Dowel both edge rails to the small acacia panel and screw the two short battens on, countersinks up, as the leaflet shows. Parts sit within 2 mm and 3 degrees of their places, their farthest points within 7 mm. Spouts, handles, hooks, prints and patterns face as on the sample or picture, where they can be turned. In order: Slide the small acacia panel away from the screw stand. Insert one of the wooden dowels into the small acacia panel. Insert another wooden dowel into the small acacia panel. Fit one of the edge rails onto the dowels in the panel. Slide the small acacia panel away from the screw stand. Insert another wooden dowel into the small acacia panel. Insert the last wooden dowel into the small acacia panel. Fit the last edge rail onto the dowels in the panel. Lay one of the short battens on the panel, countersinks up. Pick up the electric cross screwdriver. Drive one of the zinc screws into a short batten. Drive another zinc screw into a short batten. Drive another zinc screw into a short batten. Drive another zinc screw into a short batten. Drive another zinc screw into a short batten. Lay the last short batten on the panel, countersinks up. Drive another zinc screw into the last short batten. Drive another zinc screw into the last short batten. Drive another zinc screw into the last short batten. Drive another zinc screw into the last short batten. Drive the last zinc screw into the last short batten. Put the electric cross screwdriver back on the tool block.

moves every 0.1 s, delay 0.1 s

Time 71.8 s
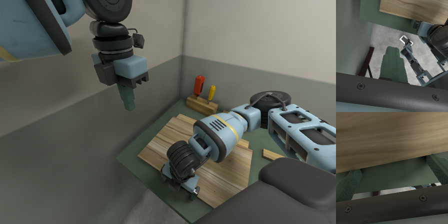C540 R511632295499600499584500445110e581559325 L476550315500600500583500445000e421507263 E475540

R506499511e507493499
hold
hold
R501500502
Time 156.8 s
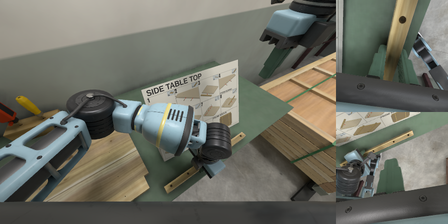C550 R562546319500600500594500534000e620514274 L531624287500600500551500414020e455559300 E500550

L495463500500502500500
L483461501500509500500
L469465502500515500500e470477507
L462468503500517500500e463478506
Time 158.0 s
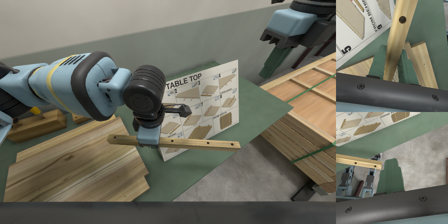C550 R562546319500600500594500534000e620514274 L488591298500600500488500401020e413540300 E500550

L453492522500518500500e458494480
L454492522500518500500e462496479
L454494521500518500500
L456498520500518500500
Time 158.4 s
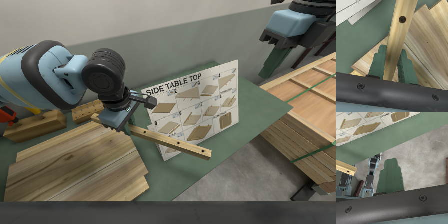C550 R562546319500600500594500534000e620514274 L468588308500600500461500408020e394539292 E500550

L458504519500518500500
L461512517500518500500
L463520515500518500500
L466527513500518500500
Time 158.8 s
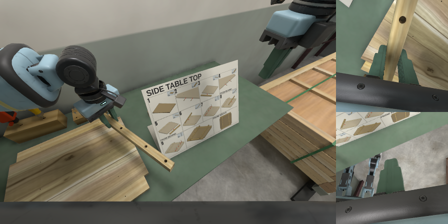C550 R562546319500600500594500534000e620514274 L449592316500600500438500422020e381541282 E500550

L468531512500518500500e485510484
L471534510500517500500e488510486
L475534509500515500500e490511488
L485532505500509500500e495511493
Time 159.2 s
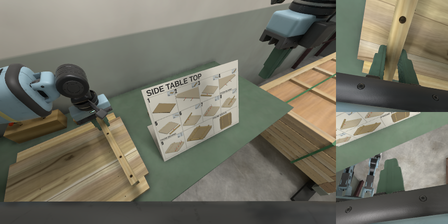C550 R562546319500600500594500534000e620514274 L436606321500600500419500441020e374546275 E500550

L494527502e498509497
L499516501
hold
hold
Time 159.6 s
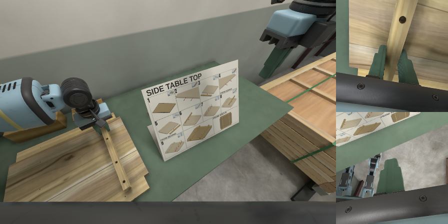C550 R562546319500600500594500534000e620514274 L433615322499600500416500445020e373550273 E500550

L500499499
L500500498
L500504491500501499500
L499509484
L499511482499501499500
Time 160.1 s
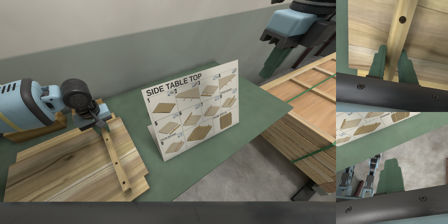C550 R562546319500600500594500534000e620514274 L433616320500600500416500446020e372550272 E500550

L499510484499502500500
L500508490
L501505496
L500504499
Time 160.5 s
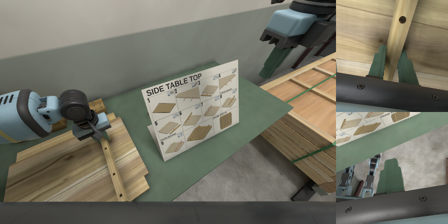C550 R562546319500600500594500534000e620514274 L432621314500600500415500448020e370552269 E500550

L500503500
L500502500
L500501500499500499500
L500501499
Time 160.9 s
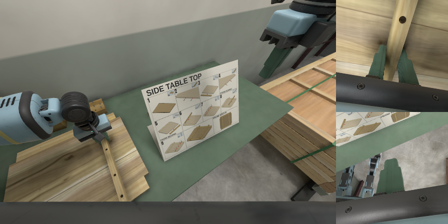C550 R562546319500600500594500534000e620514274 L432622314500600501415500448020e370553269 E500550

hold
hold
L500500499498499499500
L501500500
hold
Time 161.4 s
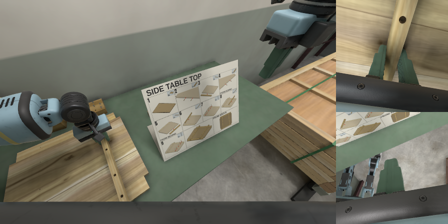C550 R562546319500600500594500534000e620514274 L432622314500600501415501447020e370553269 E500550

L500500500
hold
hold
L500500500499499500500
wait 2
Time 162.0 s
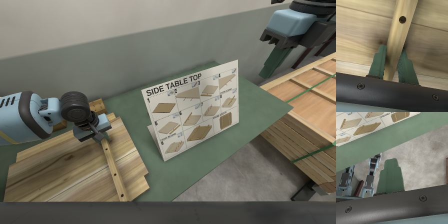C550 R562546319500600500594500534000e620514274 L432622314500600500416500446020e370553269 E500550

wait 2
L501500499500500499520
hold
L500500500
hold
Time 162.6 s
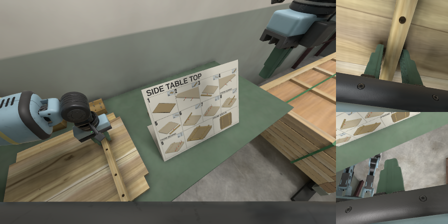C550 R562546319500600500594500534000e620514274 L433622314500600501416501446036e370553269 E500550

hold
hold
hold
L500488500
L500475500500499500500
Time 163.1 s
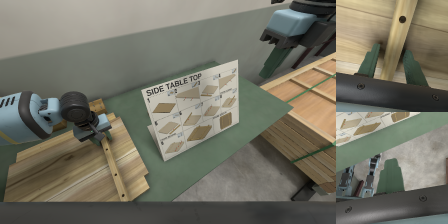C550 R562546319500600500594500534000e620514274 L433622314501600500416501446040e370553269 E500550

L500469502500497500500
L501470504499494500500
L502477508499488500500
L502485511500484501500e504491507
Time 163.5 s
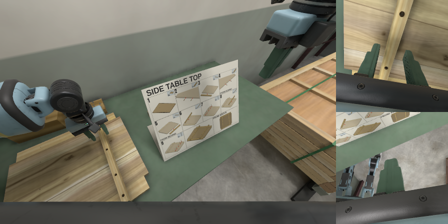C550 R562546319500600500594500534000e620514274 L433610315501600500418501442040e370549269 E500550

L502489512500483501500
L502490512500483500500
L502490511500482500500
L502490511500482500500
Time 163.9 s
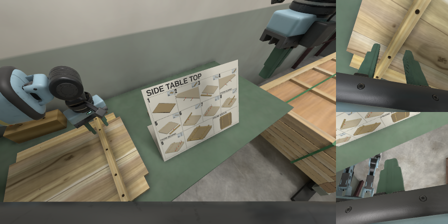C550 R562546319500600500594500534000e620514274 L434604320500600500435500424040e372546272 E500550

L502490512500483500500
L502490512500483500500
L502489512500483500500
L502489512500483500500
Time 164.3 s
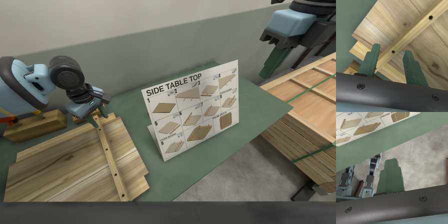C550 R562546319500600500594500534000e620514274 L435600325500600500458500409040e374545275 E500550

L502490511500482500500
L502490511500482500500
L502490512500483501500
L502490512500483501500e507492507
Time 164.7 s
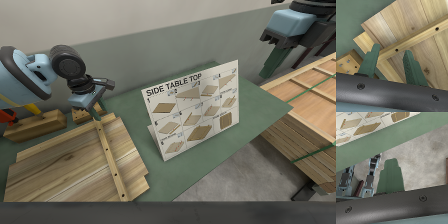C550 R562546319500600500594500534000e620514274 L435595330501600500484500401040e377544278 E500550

L503490512500483500500
L502489512500482500500
L502490512500482500500
L502490511501483500500
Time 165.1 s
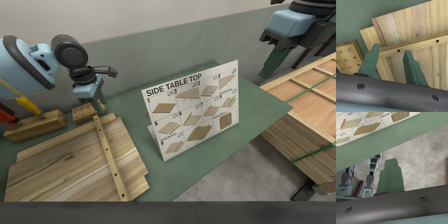C550 R562546319500600500594500534000e620514274 L437591335500600499511499401040e381541282 E500550

L502491510501485500500
L501492509500488500500
L501496505500493500500
hold
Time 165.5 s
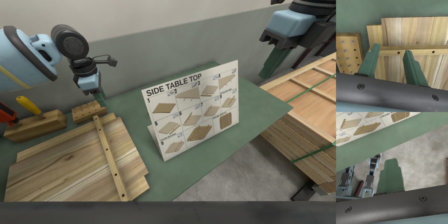C550 R562546319500600500594500534000e620514274 L437586340501600500534500406040e383540284 E500550

L500500500
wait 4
L499500500
hold
hold
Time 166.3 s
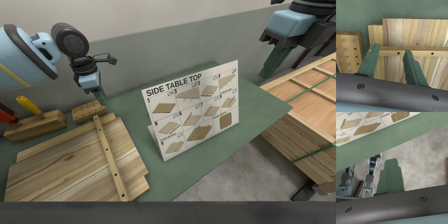C550 R562546319500600500594500534000e620514274 L437586340500600500535500406040e384540284 E500550

hold
B501499505
B504496518
B508493535
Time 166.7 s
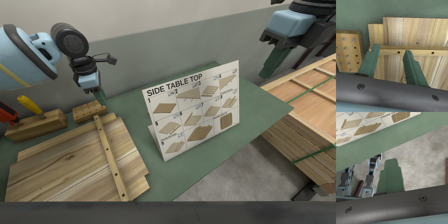C550 R562546319500600500594500534000e620514273 L437586340500600500535500406040e384540285 E500550

B511490550
B513488559
B513487561
B512489555
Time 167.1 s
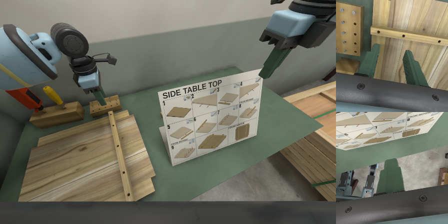C550 R562546319500600500594500534000e621514270 L437586340500600500535500406040e385540286 E500550

B510491544
B506494527
B502498510
hold
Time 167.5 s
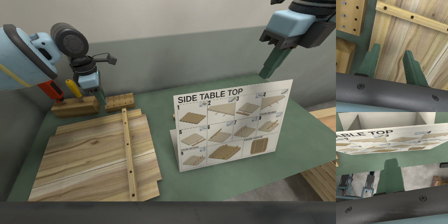C550 R562546319500600500594500534000e620514273 L437586340501600500535500406040e383540284 E500550

hold
hold
hold
hold
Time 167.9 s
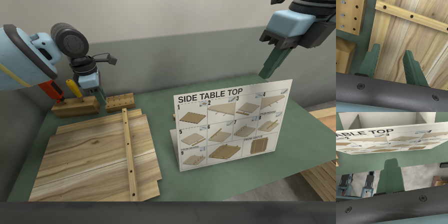C550 R562546319500600500594500534000e620514274 L437586340501600500535500406040e384540284 E500550

hold
L495481500500496500530
L490463501500493500500
L487452502500491500500
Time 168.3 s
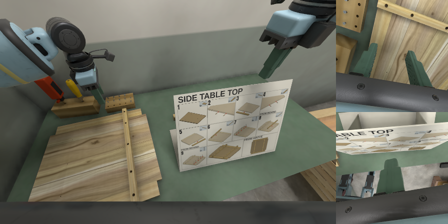C550 R562546319500600500594500534000e620514274 L436580340500600500539500408056e383539284 E500550

L486451502500490500500
L487450502500490500500e501471497
L487450501500490500500e503462494
L487449501500490500500e505457492
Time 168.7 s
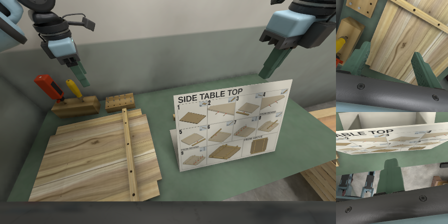C550 R562546319500600500594500534000e620514274 L430559341501600500552500415070e383529283 E500550

L487450501499490500500e509457492
L486450502500490500500e511461492
L486449502500490500500
L486450502500490500500
